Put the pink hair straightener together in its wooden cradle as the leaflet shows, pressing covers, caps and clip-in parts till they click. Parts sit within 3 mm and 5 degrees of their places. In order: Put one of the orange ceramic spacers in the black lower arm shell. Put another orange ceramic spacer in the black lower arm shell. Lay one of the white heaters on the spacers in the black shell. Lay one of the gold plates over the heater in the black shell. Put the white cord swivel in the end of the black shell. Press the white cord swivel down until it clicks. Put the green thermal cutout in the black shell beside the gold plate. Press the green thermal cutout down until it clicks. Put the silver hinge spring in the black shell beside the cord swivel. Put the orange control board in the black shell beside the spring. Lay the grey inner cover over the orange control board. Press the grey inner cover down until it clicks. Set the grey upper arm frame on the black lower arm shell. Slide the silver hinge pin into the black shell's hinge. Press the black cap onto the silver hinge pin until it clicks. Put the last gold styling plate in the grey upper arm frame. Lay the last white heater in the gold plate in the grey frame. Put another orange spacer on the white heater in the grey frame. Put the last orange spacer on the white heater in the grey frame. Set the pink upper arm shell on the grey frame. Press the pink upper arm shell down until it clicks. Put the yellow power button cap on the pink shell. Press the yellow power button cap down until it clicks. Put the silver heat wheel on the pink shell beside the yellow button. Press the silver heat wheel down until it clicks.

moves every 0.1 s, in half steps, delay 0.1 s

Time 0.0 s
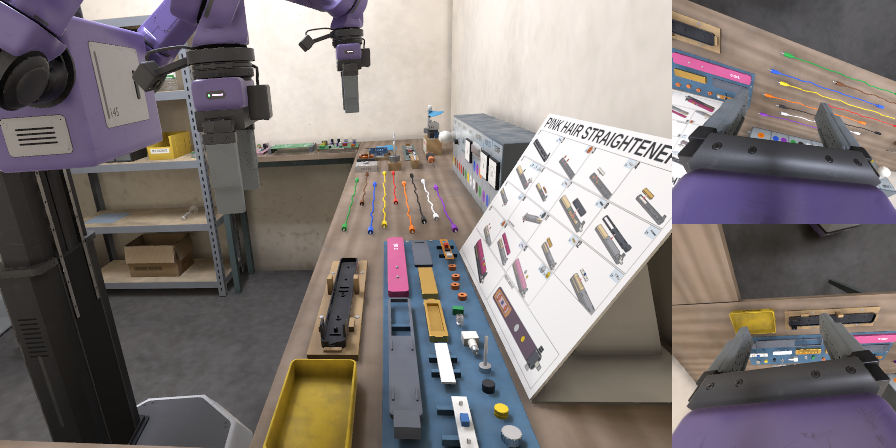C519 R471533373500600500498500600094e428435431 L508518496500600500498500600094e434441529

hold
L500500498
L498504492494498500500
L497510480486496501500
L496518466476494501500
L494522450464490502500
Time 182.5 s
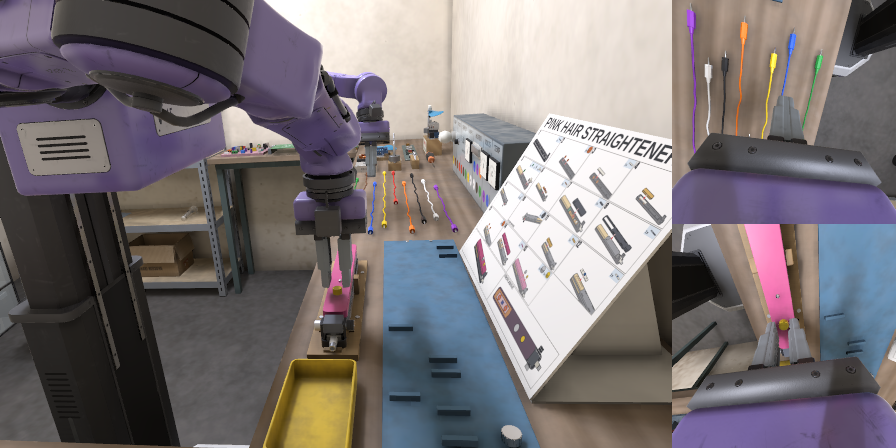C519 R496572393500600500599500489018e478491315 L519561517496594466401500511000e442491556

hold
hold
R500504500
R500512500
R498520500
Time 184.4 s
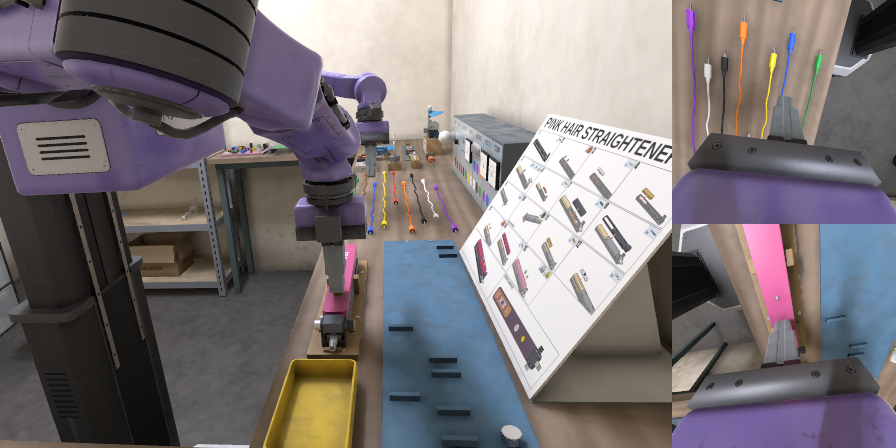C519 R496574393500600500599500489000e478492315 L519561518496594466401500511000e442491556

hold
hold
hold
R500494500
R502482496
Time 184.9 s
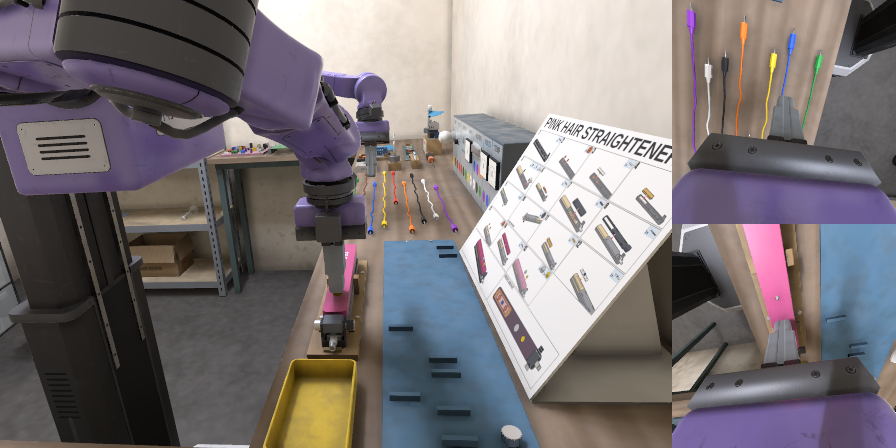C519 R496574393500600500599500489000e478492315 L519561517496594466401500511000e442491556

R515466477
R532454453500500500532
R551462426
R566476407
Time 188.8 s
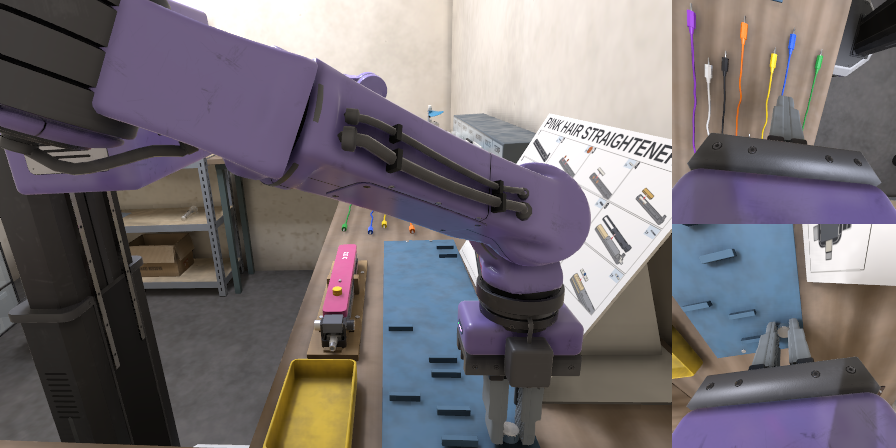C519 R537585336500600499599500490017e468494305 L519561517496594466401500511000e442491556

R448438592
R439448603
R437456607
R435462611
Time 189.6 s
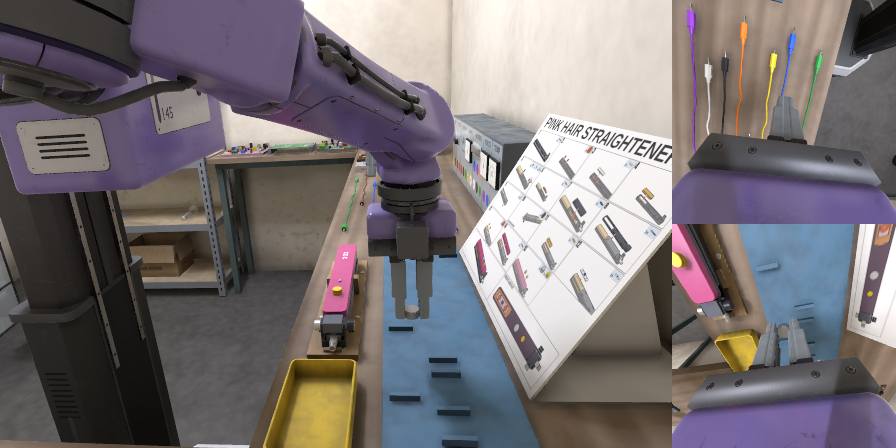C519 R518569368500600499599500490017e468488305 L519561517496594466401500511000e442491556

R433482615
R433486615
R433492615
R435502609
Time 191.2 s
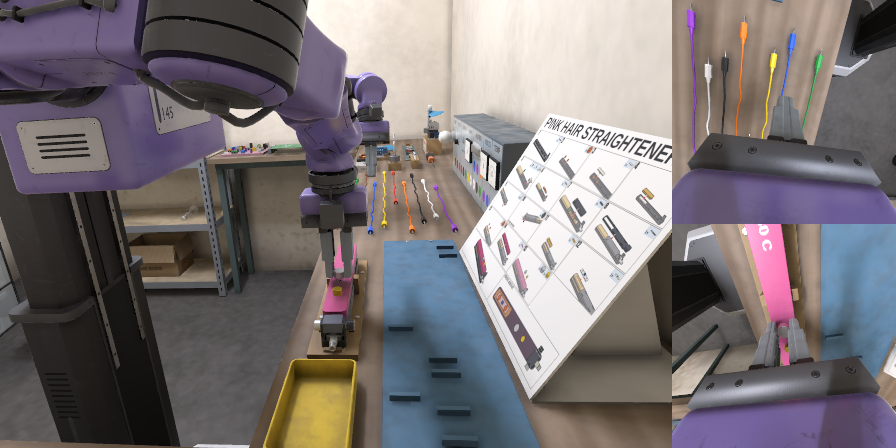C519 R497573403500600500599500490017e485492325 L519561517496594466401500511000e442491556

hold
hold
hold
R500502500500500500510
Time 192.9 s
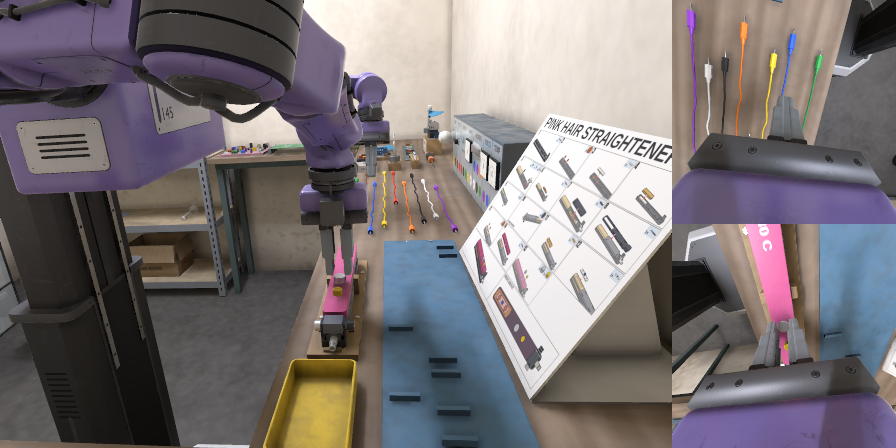C519 R497572403500600500599500490000e484491324 L519561517496594466401500511000e442491556

hold
hold
R500506500
R500514500e498514496
R498522500
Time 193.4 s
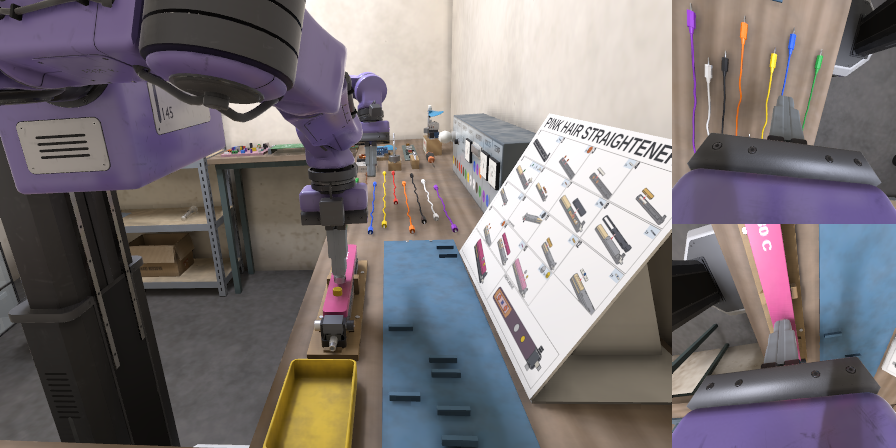C519 R497572403500600499599500490000e484491324 L519561517496594466401500511000e442491556

R500524498
R500524498
R500530498
hold
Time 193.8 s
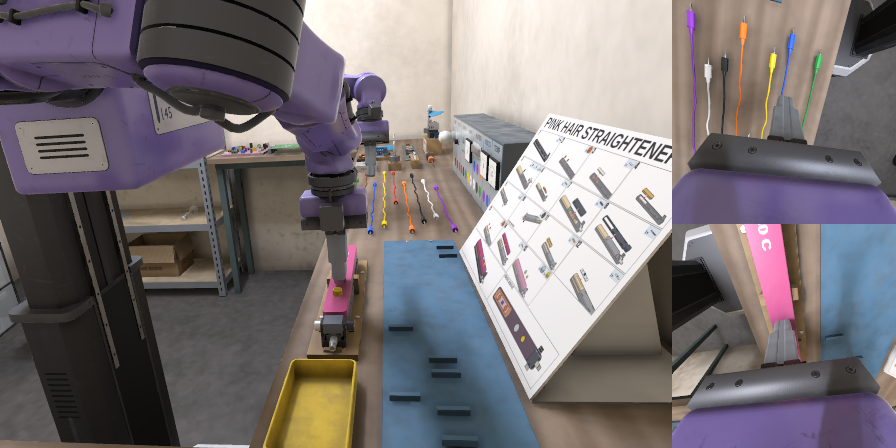C519 R497574403501600499599499490000e484493324 L519561517497594466401500511000e442491556

hold
hold
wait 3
R500516498
R500506498
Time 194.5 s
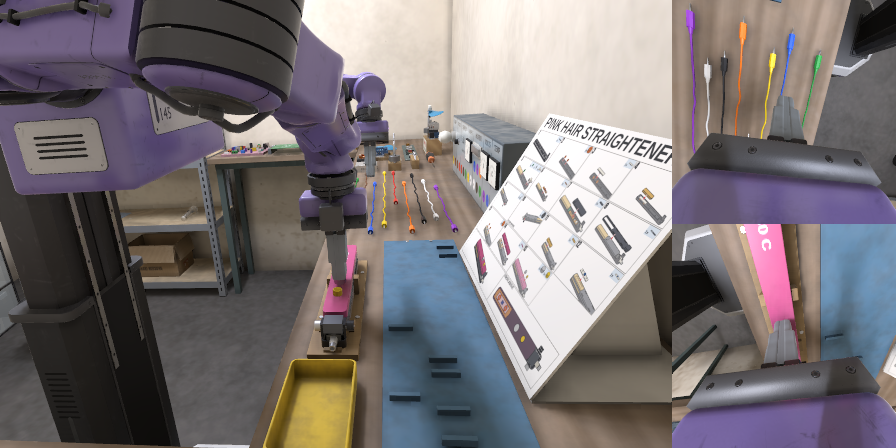C519 R497574403501600499599499490000e484493324 L519561517497594466401500511000e442491556

R500502498
hold
hold
hold
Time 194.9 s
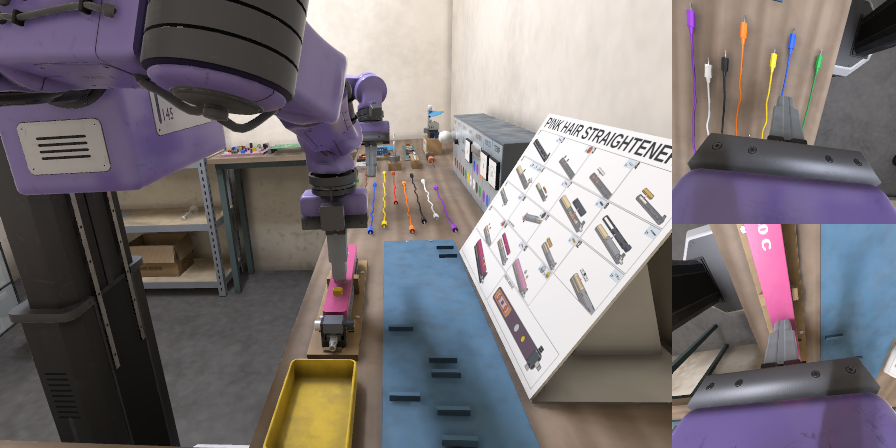C519 R497574403500600499600500490000e484493324 L519561517496594466401500511000e442491556

R500494498 L500500500500500500540
R500482498 L500500500500500500540
R500456492 L500500500500500500540
R499432482500500500540 L500500500500500500540
R500418462500500500540 L500500500500500500540
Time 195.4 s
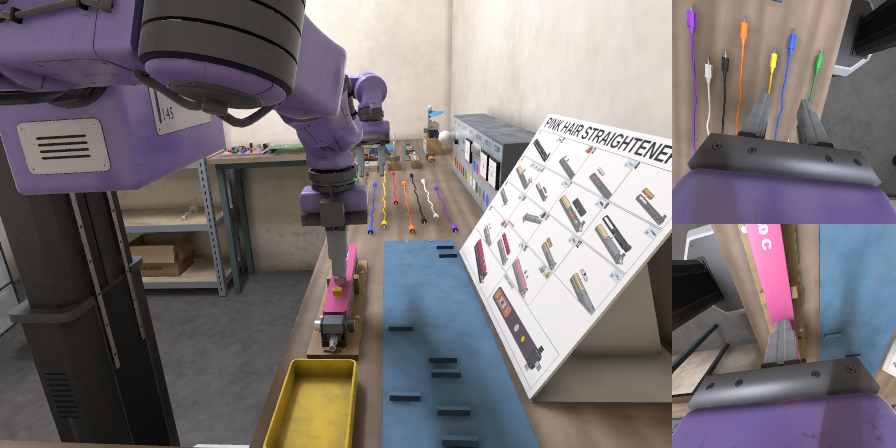C519 R497571403500600499599500490000e484491324 L519561517496594466401500511040e442491556

R499418444500500500540 L500500500500500500525
R499428432500500500540
R499444428500500500538
R499466436
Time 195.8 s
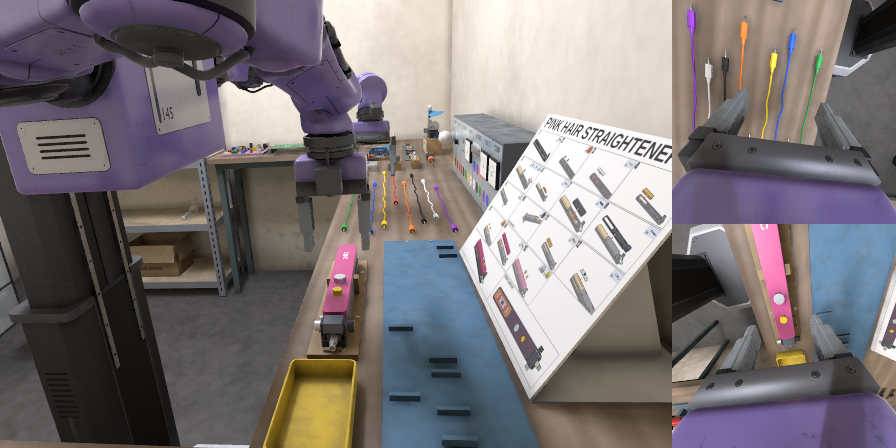C519 R497558395500600500599500490080e478484315 L519561518496594466401500511094e442491556

R498484450
R499496468
hold
hold
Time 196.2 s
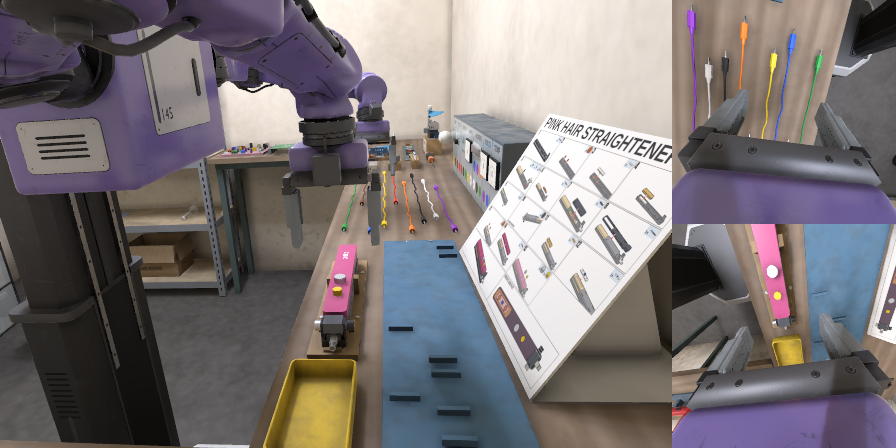C519 R497554386500600500599500490094e471481308 L519561517496594466401500511094e442491556

hold
hold
hold
hold
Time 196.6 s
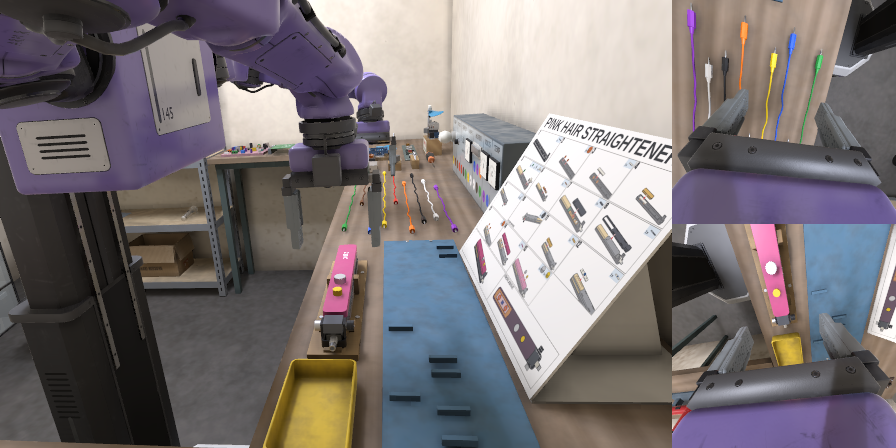C519 R497554385500600500599500490094e470481308 L519561518496594466401500511094e442491556

hold
hold
hold
hold
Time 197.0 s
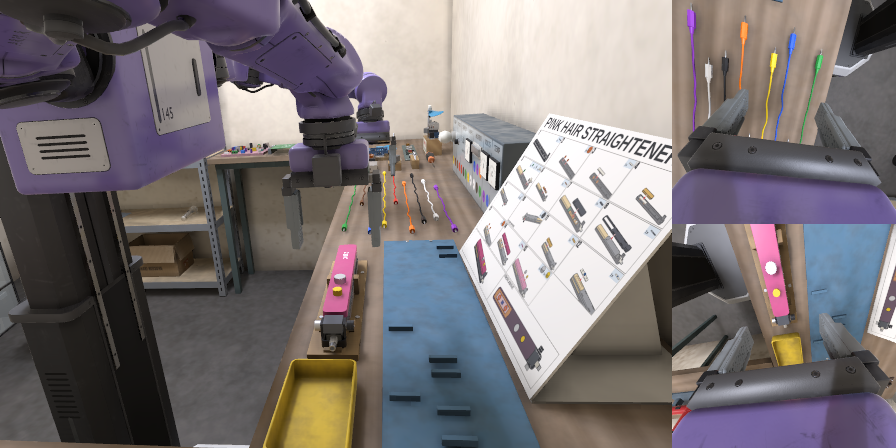C519 R497554385500600499599500490094e471481308 L519561518496594466401500511094e442491556

done
